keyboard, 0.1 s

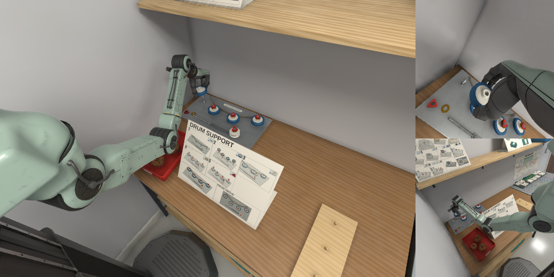R -111 670 932, 1 100 2, 52 -2 86, 66, tips 19 11 149, 31 97 150, 8 96 150, -14 51 68. Base. Camera 855, -8 76 65, 99 10 0

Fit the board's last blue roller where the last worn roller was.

> d2 f1 w14 q1 x15
